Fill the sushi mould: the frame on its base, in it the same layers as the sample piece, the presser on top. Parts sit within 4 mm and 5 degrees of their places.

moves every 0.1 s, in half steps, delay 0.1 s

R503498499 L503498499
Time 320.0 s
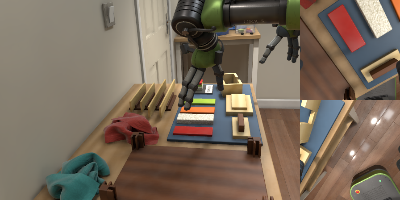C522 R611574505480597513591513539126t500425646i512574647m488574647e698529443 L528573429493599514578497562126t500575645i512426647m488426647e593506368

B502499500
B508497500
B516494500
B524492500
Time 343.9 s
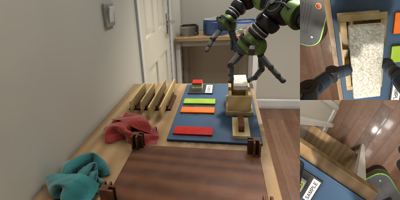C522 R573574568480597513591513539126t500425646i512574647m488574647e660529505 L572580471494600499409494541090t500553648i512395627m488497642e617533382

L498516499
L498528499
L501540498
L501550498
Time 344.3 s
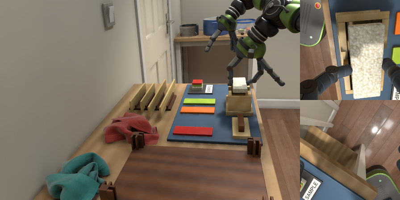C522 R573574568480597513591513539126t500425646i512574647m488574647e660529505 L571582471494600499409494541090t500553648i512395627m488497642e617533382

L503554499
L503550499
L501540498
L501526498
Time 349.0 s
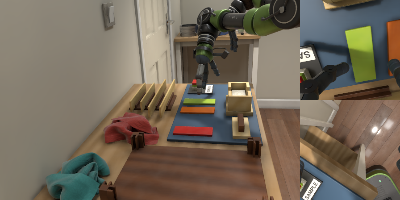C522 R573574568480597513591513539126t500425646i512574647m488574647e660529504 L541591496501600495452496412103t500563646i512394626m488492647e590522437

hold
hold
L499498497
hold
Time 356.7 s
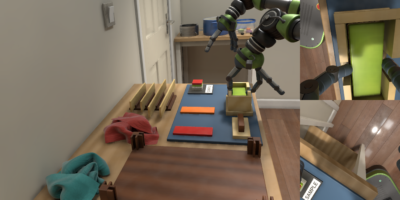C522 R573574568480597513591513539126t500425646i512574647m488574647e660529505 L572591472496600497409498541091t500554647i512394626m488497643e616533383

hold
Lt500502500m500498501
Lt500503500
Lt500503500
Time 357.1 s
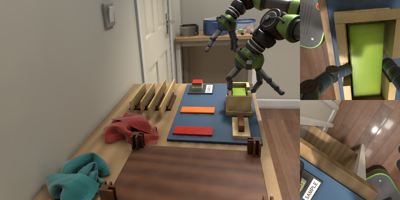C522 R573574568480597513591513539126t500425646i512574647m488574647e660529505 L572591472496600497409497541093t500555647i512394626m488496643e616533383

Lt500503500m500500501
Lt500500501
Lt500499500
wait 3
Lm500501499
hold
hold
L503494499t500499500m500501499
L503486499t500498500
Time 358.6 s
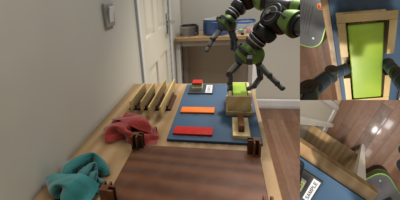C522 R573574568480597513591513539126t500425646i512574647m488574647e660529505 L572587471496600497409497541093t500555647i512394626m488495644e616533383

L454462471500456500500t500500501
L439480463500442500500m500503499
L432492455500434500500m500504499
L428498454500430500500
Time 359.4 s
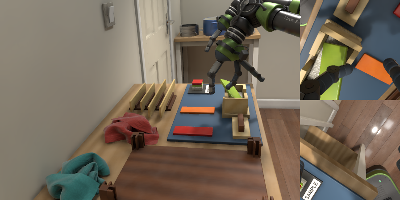C522 R573574568480597513591513539126t500425646i512574647m488574647e660529505 L552580460499600496403498477095t500557647i512394626m488497644e615534391

Lm500499500
L500498496500496500500
hold
hold
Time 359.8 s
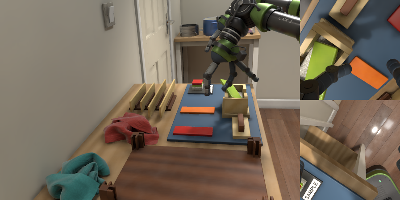C522 R573574568480597513591513539126t500425646i512574647m488574647e660529505 L550580458499600495405498470099t500561645i512394626m488496644e614534394

L501496498503494499500
L502492501507488499500
L503486503513478499500
L505480504520466497500
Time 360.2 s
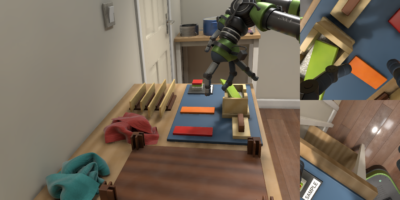C522 R573574568480597513591513539126t500425646i512574647m488574647e660529505 L550580458500600497406499467099t500561645i512394626m488496644e614534394

L505474504526454495500
L505470504531446493500
L504468506533442494500
L504470506533440494500
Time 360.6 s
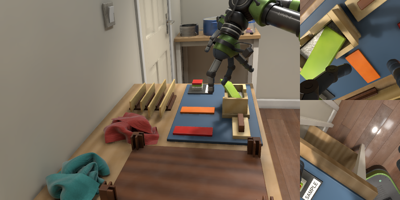C522 R573574568480597513591513539126t500425646i512574647m488574647e660529505 L550576459501599510416506447099t500561645i512394626m488496644e614534394

L504470506533440494500
L504472506533438492500
L506474507533438492500
L506476507533438492500
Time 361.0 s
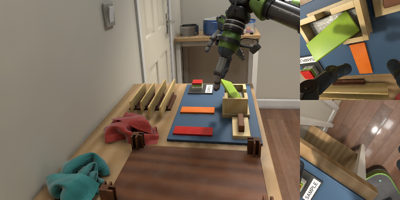C522 R573574568480597513591513539126t500425646i512574647m488574647e660529505 L551571461497595531442524422099t500561645i512394626m488496644e615534392

L508480507532440491500
L505482509532438491500
L505486509532438491500
L505490509530438489500
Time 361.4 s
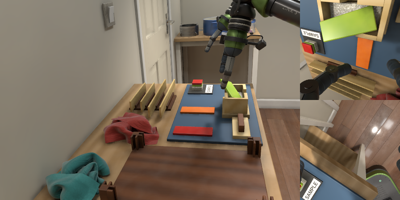C522 R573574568480597513591513539126t500425646i512574647m488574647e660529505 L551568463489589544469539413099t500561645i512394626m488496644e617534390

L505494509529438488500
L505496509529438488500
L507500509527436485500
L507504509524436484500
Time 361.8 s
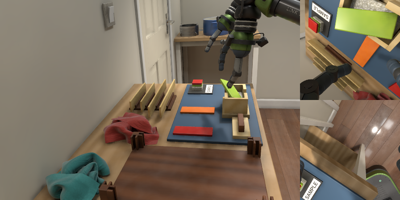C522 R573574568480597513591513539126t500425646i512574647m488574647e660529505 L552566465476581553507556417099t500561645i512394626m488496644e619534388

L507506509521436480500
L506510511519436480500
L506512511518436477500
L506514511514436476500
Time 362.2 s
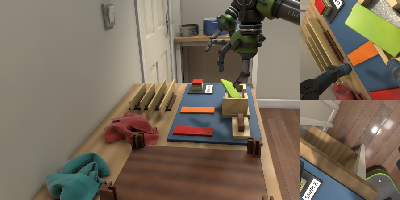C522 R573574568480597513591513539126t500425646i512574647m488574647e660529505 L552568467465578552541563434099t500561645i512394626m488496644e620533387

L504514510512436475500
L506516511509436471500
L506518511506438470500
L506518511504438467500
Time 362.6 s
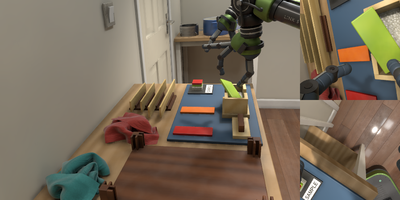C522 R573574568480597513591513539126t500425646i512574647m488574647e660529505 L553570469459580543570558458099t500561645i512394626m488496644e619534388

L504518512503438467500
L503518510501440466500
L503516510498444467500
L503516508499452471500
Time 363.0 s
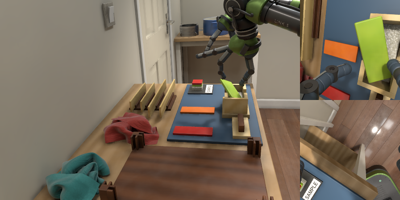C522 R573574568480597513591513539126t500425646i512574647m488574647e660529505 L554574471462587530589543487099t500561645i512394626m488496644e616534392

L504512506498462478500
L505508504500474485500
L504502501499486491500
L502500501
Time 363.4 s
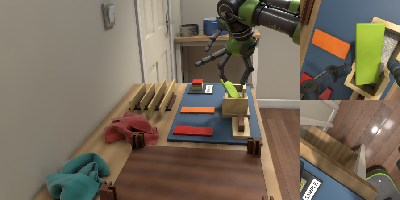C522 R573574568480597513591513539126t500425646i512574647m488574647e660529505 L554576472468592522595532506099t500561645i512394626m488496644e613534395

L501500498501498498500
hold
hold
hold
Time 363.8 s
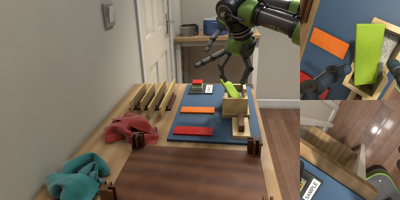C522 R573574568480597513591513539126t500425646i512574647m488574647e660529505 L554576472469593521595530508099t500561645i512394626m488496644e612534396

L500504500
L499512502
L499524504499500502500
L497530503
L497532503
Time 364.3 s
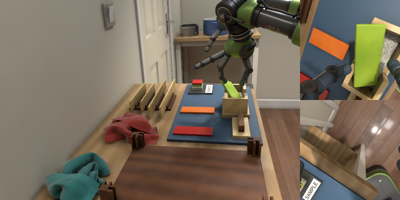C522 R573574568480597513591513539126t500425646i512574647m488574647e660529505 L554578472469593521595530508099t500561645i512394626m488496644e612534396

L494526504
L495520502
L497512501500498500500
L498508499
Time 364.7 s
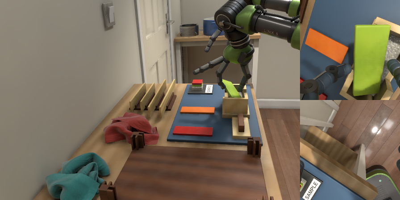C522 R573574568480597513591513539126t500425646i512574647m488574647e660529505 L553583473468592521595531508099t500561645i512394626m488496644e612534396

hold
hold
hold
L503498499t500493501m500503498
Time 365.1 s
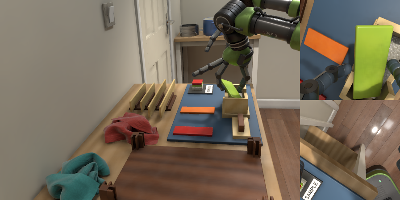C522 R573574568480597513591513539126t500425646i512574647m488574647e660529505 L553584473468593521595531508099t500561645i512394626m488496644e612534397

Lt500492501
Lt500492501m500503498
Lt500492501m500504498
Lt500492501m500505498
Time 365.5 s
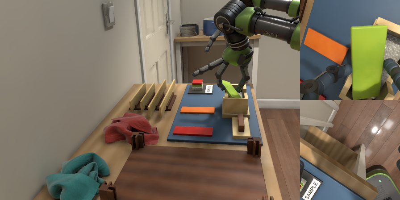C522 R573574568480597513591513539126t500425646i512574647m488574647e660529505 L553584473468593520595531508093t500556646i512394626m488497643e612534397

Lm500505497
Lt500493500
hold
hold
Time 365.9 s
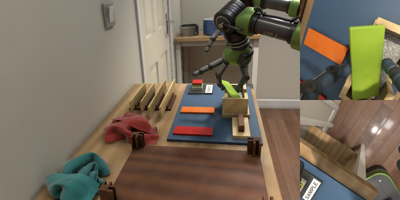C522 R573574568480597513591513539126t500425646i512574647m488574647e660529505 L553584473468593521595531508091t500553646i512394626m488496643e612534397

L501496498
L501492498
L501488498
L501488498
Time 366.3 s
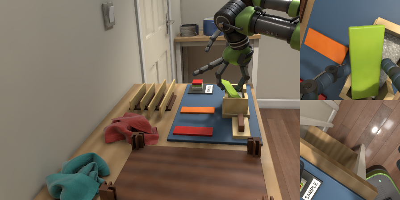C522 R573574568480597513591513539126t500425646i512574647m488574647e660529505 L553583473468593521595531508091t500552646i512394626m488496643e612534397

hold
hold
hold
L501492498
L503484499
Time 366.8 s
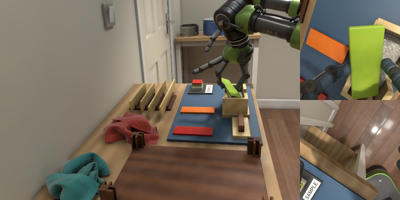C522 R573574568480597513591513539126t500425646i512574647m488574647e660529505 L553582473468593521595531508091t500552646i512394626m488496643e612534397

L503470499500502500500
L503460499499504502500
L508454497500510506500
L515454495500520511500
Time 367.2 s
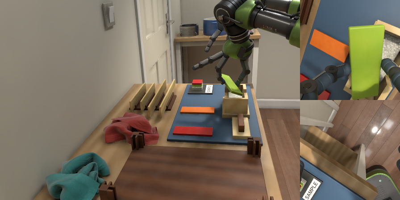C522 R573574568480597513591513539126t500425646i512574647m488574647e660529505 L553577473468592521595531507091t500552646i512394626m488496643e611534397

L525462491501534518500
L533472487503546525500
L540480486501556530500
L543484485500562532500
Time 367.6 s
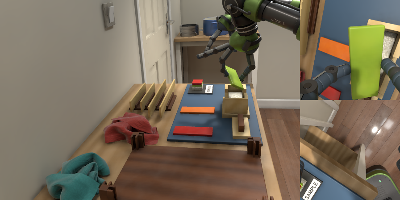C522 R573574568480597513591513539126t500425646i512574647m488574647e660529505 L556572472463588528591541489091t500552646i512394626m488496643e614534394

L541484484498566532500
L539484483496566531500
L535484484494566530500
L534486486493566529500
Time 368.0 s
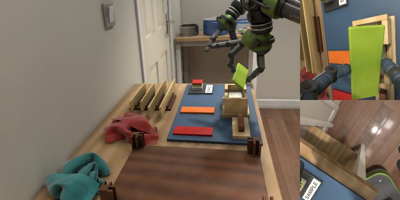C522 R573574568480597513591513539126t500425646i512574647m488574647e660529505 L563569470461582542572556459091t500552646i512394626m488496643e619533386

L529486488491568529500
L526484489489568528500
L523486490488568525500
L519488490486566524500
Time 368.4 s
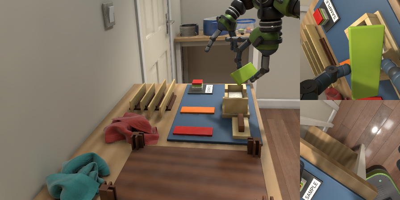C522 R573574568480597513591513539126t500425646i512574647m488574647e660529505 L567567469466578552541562433091t500552646i512394626m488496643e622532380

L516490491483566526500
L514492493481566525500
L511494494480568524500
L509498495478566523500
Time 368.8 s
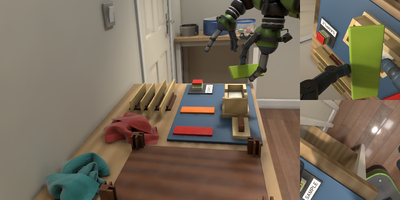C522 R573574568480597513591513539126t500425646i512574647m488574647e660529505 L570565468475579556504559419091t500552646i512394626m488496643e622532377

L504500495478566523500
L501502496478566523500
L501506498476566523500
L499508497475566524500
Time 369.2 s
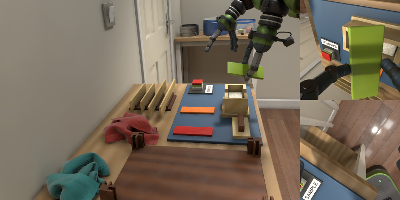C522 R573574568480597513591513539126t500425646i512574647m488574647e660529505 L571565467486583553466546418091t500552646i512394626m488496643e622532377

L496510499475566524500
L496512499473564524500
L496516499473564524500
L496518500473564524500
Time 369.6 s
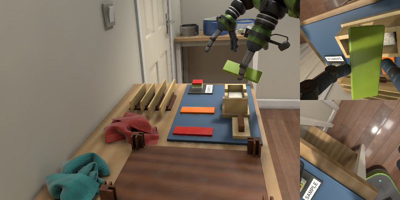C522 R573574568480597513591513539126t500425646i512574647m488574647e660529505 L570567467492589545432528432091t500552646i512394626m488496643e621532377

L494520500471564523500
L494522500471564523500
L494524500471564523500
L494526498471564523500
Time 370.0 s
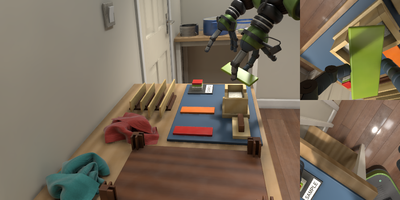C522 R573574568480597513591513539126t500425646i512574647m488574647e660529505 L569571467495595532410509458091t500552646i512394626m488496643e620532378

L496526499470562522500
L496528499470562522500
L496530500470562522500
L497530501470562522500
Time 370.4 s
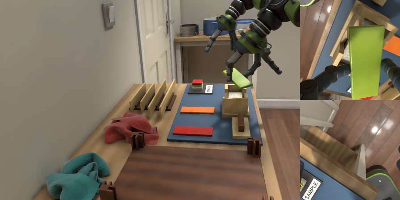C522 R573574568480597513591513539126t500425646i512574647m488574647e660529505 L568576467491598517401493493091t500552646i512394626m488496643e619532377

L498530499471560523500
L500526500475554520500
L501522498481542516500
L501514498487530512500
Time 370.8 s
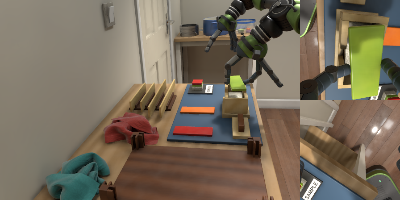C522 R573574568480597513591513539126t500425646i512574647m488574647e660529505 L567581467483598505405482528091t500552646i512394626m488496643e618532376

L501508498493518508500
hold
hold
L501498498500500500500
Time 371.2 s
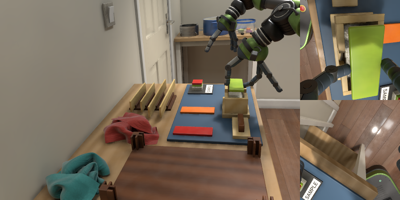C522 R573574568480597513591513539126t500425646i512574647m488574647e660529505 L567582467479598503410480538091t500552646i512394626m488496643e618532375

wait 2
L500500500501500498500
L500504500499500497500
L500512500498500495500
L501522498498500495500
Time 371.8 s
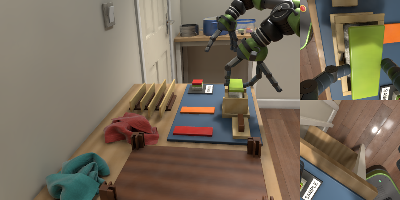C522 R573574568480597513591513539126t500425646i512574647m488574647e660529505 L567582467480598503410481538091t500552646i512394626m488496643e618532376

L501534498
L501542496
L503542499
L503536497
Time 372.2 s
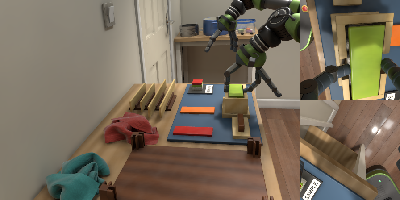C522 R573574568480597513591513539126t500425646i512574647m488574647e660529505 L567587467483598501409483538091t500552646i512394626m488496643e618532377

L503524499
L501514498
hold
L501502498
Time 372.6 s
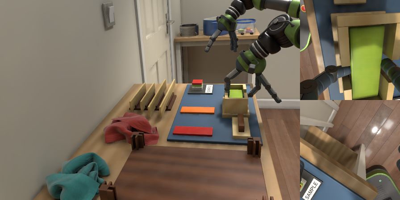C522 R573574568480597513591513539126t500425646i512574647m488574647e660529505 L567592467483598501409483538091t500552646i512394626m488496643e618532377

hold
hold
Lt500505500m500495502
hold
Lt500506499m500495502
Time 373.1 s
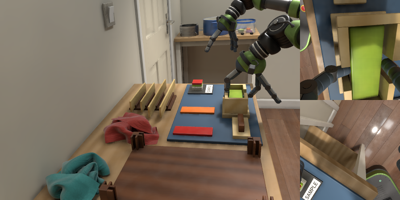C522 R573574568480597513591513539126t500425646i512574647m488574647e660529505 L567593467483598502409483538093t500554646i512394626m488494644e618532377

Lt500505500m500496502
Lt500505499m500498501
Lt500503500m500500501
Lm500500501
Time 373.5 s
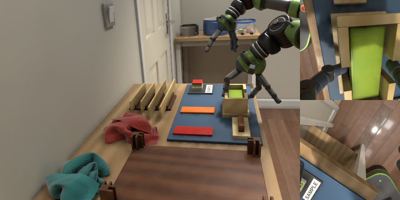C522 R573574568480597513591513539126t500425646i512574647m488574647e660529505 L567593467483598502409483538102t500561646i512394626m488490646e618532377

Lt500501500
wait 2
L503494499
L503486499
L503464499
L501444498500498500500
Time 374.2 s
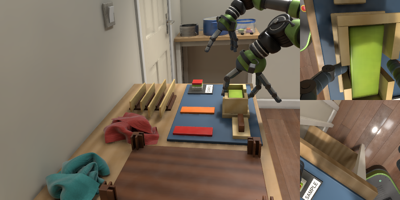C522 R573574568480597513591513539126t500425646i512574647m488574647e660529505 L567591467483598502409483538103t500562646i512394626m488490647e618532377

L494430493501492498500
L483428489501482498500
L467444480501466496500
L453464472501450496500
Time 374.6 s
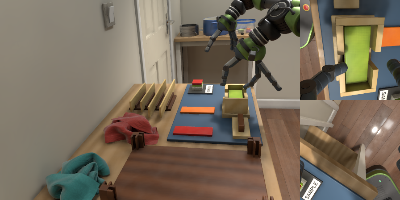C522 R573574568480597513591513539126t500425646i512574647m488574647e660529505 L566581466483599501407484533103t500562646i512394626m488490647e618532377

L441482465502438494500
L435492463502430494500
L432498460502428494500
L430498459502426494500
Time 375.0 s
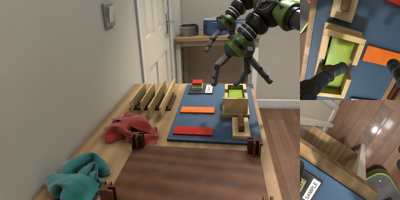C522 R573574568480597513591513539126t500425646i512574647m488574647e660529505 L558578462486599498401487505103t500562646i512394626m488490647e618533383

L430500459502426494500
L430502459502426494500
L430514459502426494500
L430524459502426494500
